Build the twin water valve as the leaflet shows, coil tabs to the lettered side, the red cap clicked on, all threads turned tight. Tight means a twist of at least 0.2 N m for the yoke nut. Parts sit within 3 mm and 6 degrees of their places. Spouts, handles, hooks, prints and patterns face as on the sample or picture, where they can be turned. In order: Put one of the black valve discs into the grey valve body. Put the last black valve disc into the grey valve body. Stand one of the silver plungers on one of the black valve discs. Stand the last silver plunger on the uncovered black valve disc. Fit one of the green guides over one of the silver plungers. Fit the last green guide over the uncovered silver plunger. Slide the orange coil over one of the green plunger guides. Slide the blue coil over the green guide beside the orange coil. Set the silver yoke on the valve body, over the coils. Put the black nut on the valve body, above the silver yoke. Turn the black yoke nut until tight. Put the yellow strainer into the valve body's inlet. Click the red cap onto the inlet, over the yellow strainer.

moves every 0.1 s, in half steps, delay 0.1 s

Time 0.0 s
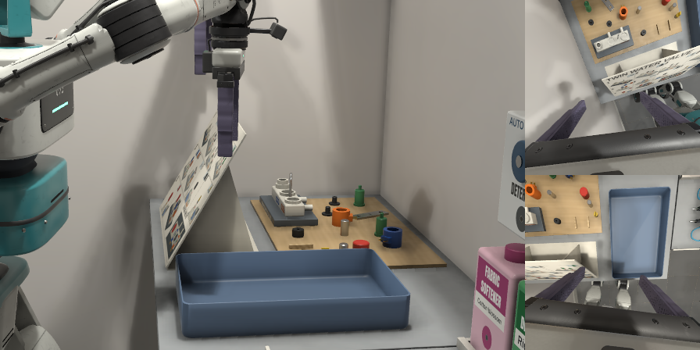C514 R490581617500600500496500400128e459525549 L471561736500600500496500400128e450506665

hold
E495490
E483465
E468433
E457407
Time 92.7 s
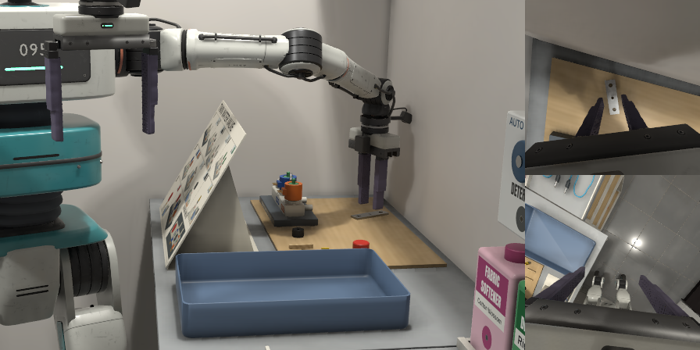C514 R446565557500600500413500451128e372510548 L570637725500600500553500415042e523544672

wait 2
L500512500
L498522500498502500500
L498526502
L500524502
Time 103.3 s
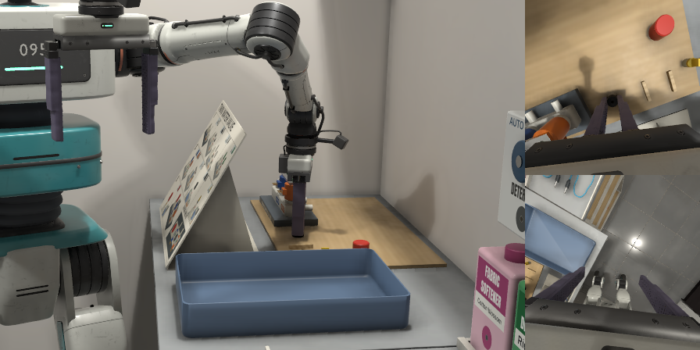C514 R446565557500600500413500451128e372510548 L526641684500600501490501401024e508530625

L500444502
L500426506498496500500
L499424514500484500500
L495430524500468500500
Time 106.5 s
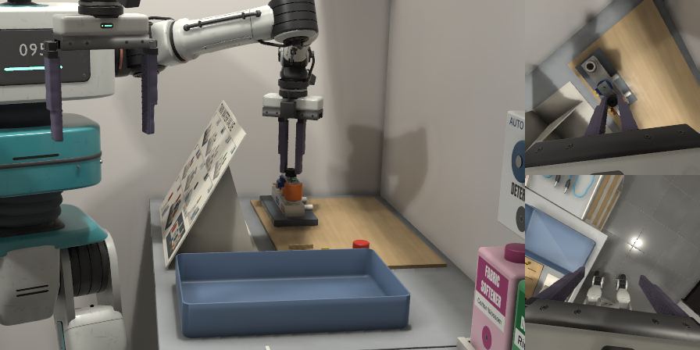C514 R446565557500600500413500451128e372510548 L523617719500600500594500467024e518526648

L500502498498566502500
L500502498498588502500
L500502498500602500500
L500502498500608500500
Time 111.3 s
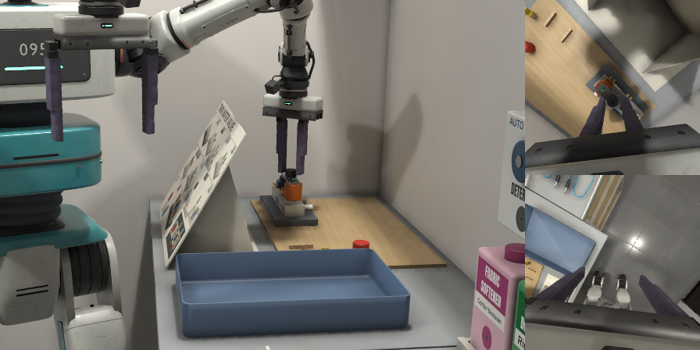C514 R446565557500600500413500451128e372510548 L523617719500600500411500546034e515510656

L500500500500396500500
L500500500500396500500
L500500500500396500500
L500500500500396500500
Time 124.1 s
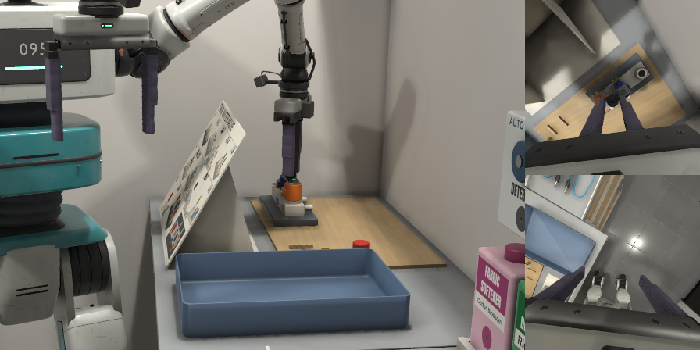C514 R446565557500600500413500451128e372510548 L523617719500600500536500593034e511501663

L500500500500398500500
L500500500500400500500
L500500500500400500500
L500502500500398500500
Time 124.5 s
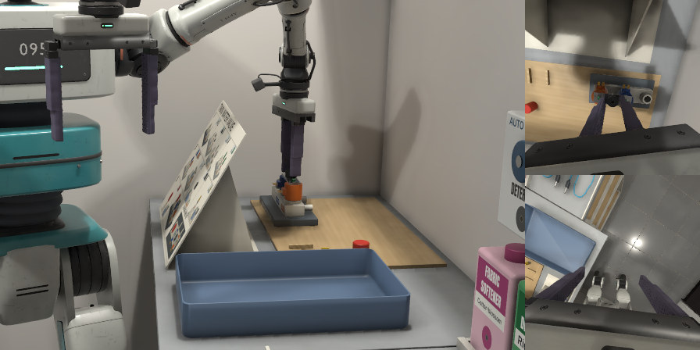C514 R446565557500600500413500451128e372510548 L523617719500600500452500588034e513507658

L500502500502398500500
L500500500502400500500
L500498500500400500500
L500500500500400500500
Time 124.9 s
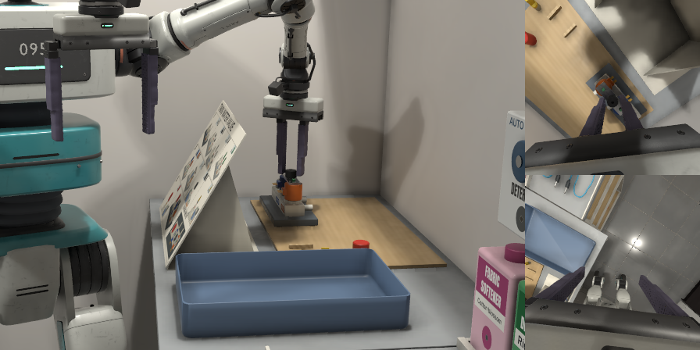C514 R446565557500600500413500451128e372510548 L523618719500600500404500529034e515512655

L500500500500398500500
L500500500500398500500
L500500500502400500500
L500500500500400500500
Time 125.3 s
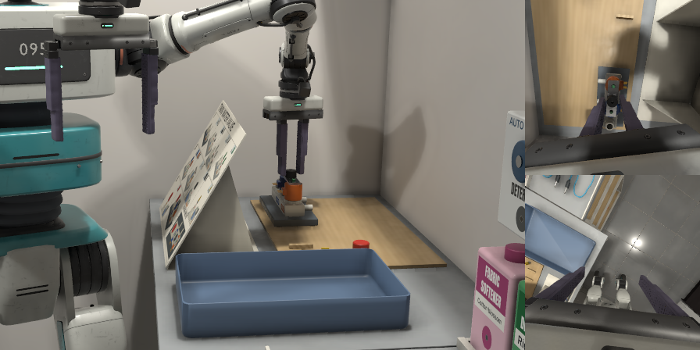C514 R446565557500600500413500451128e372510548 L523618719500600500407500463034e517517652

L500500500500398500500
L500500500500398500500
L500500500500400500500
L500500500500400500500
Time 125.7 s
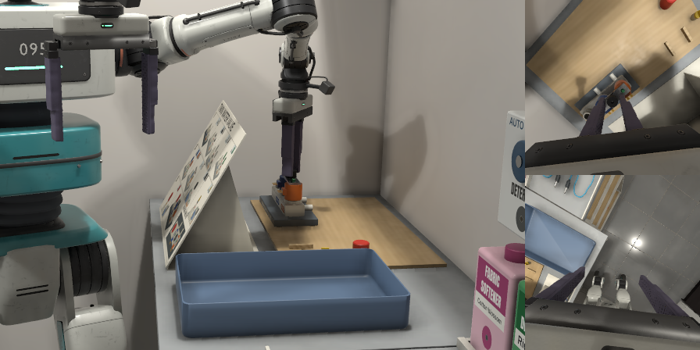C514 R446565557500600500413500451128e372510548 L523618719500600500468500405034e518521650

L500500500500398500500
L500500500500398500500
L500500498500398500500
L500500498500402500467
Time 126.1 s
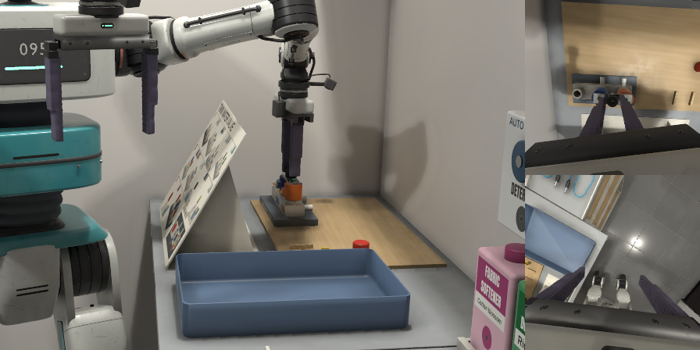C514 R446565557500600500413500451128e372510548 L523617719500600500543500410034e518524649

L500500500500412500500
L500500500500428500500
L500500500500458500500
L500500500500490500500
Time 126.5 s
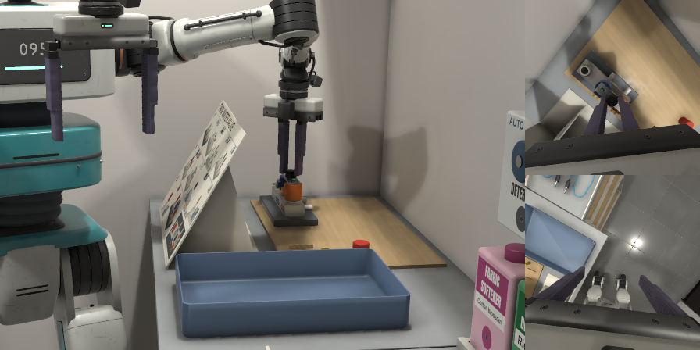C514 R446565557500600500413500451128e372510548 L523617719500600500589500455024e518526648

L500500500500528500500
L500500500500562500500
L500500500500584500500
L502500500500598500500
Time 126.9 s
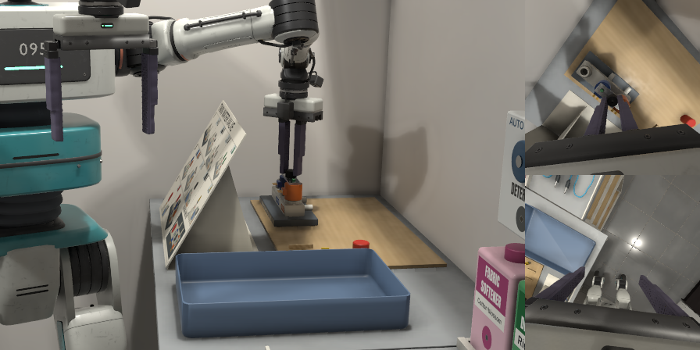C514 R446565557500600500413500451128e372510548 L523617719500600500580500441024e518526648

L502500500500602500500
L502500500500604500500e496480508
L502500500500604500500
L502500500498604500500
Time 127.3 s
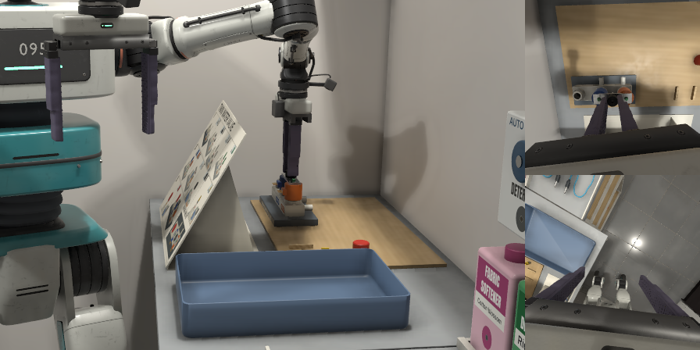C514 R446565557500600500413500451128e372510548 L522618719500600500517500402024e518522649

L502500498498604500500
L502500498500604500500
L502500498500604500500
L502500498498604500500
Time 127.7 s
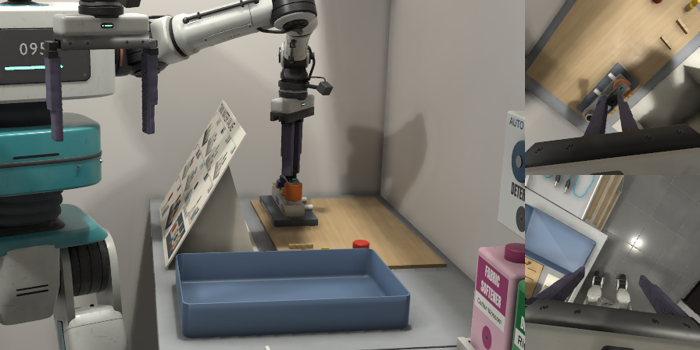C514 R446565557500600500413500451128e372510548 L522618719500600500442500418024e517519651

L502500498498604500500
L502500498498604500500
L500500496498604500500
L500500496498604500500
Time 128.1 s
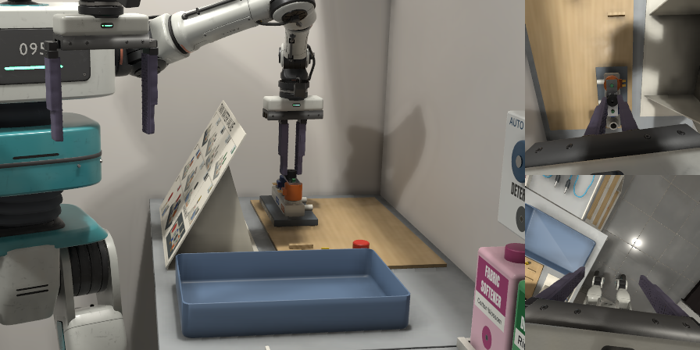C514 R446565557500600500413500451128e372510548 L523618719500600500401500483024e516515653

L500500496498604500500
L500500496498604500500
L500500496498604502500
L498500498498604502500
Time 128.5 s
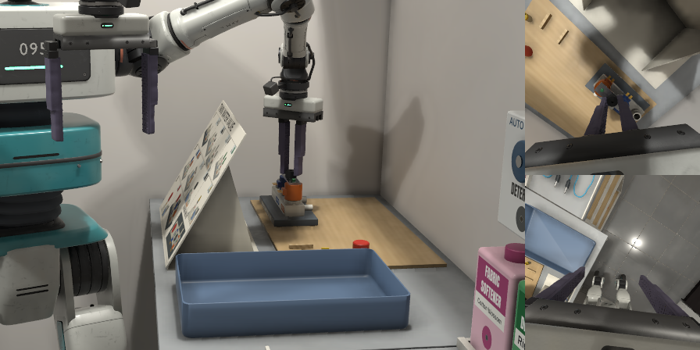C514 R446565557500600500413500451128e372510548 L523618719500600500413500550024e515511656

L498500498498602500500e487470523
L498500498500602500500
L498500498500604500500
L498498498498604502500
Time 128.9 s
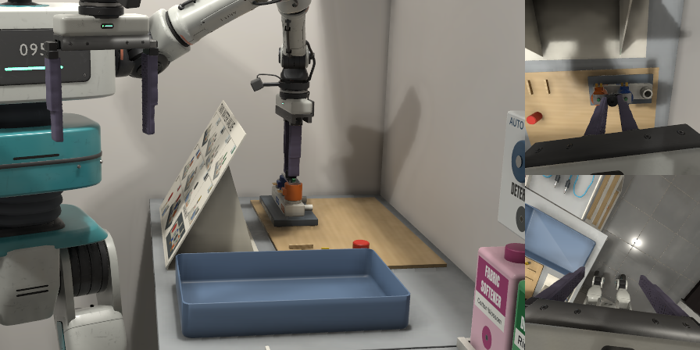C514 R446565557500600500413500451128e372510548 L523618719500600500484500599024e512505660

L498498498500604502500
L498498500500602500500
L498498500498590500500
L498498500498574500500
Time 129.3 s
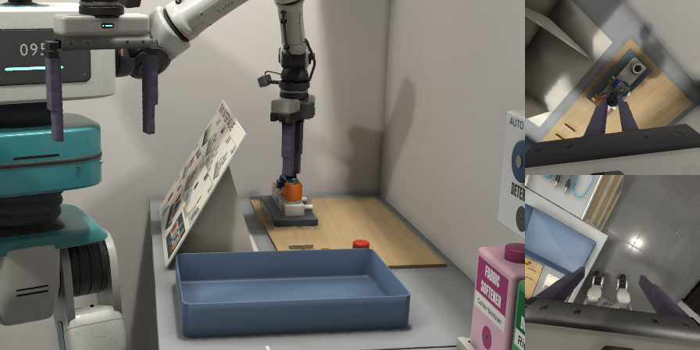C514 R446565557500600500413500451128e372510548 L523618719500600500558500581024e509499665

L498498500500542500500
L498498500500514500500
hold
hold
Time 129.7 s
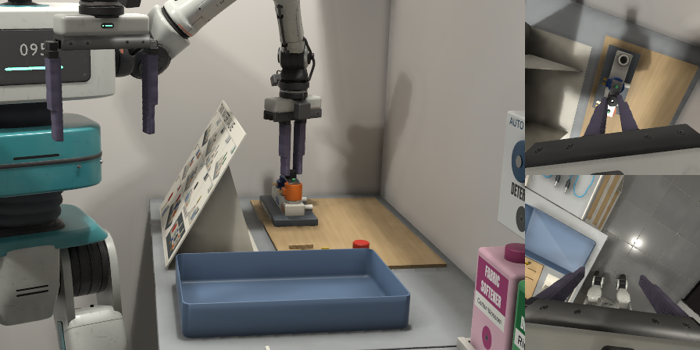C514 R446565557500600500413500451128e372510548 L523618719500600500583500556024e507496669

L498498500500500502510
hold
L498498500500498500500
hold
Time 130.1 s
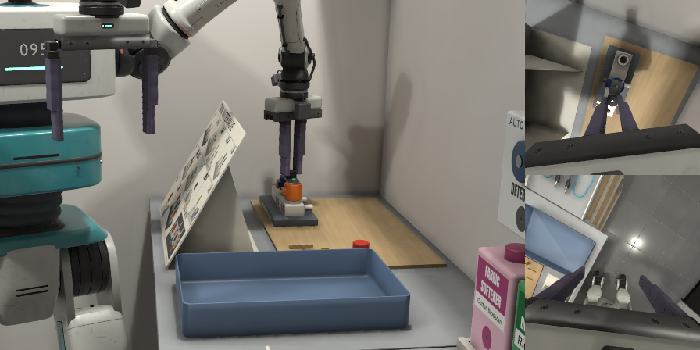C514 R446565557500600500413500451128e372510548 L523618719500600500583500556024e507497669

hold
L502500500
L502502500500498500500
L500502500500486500500
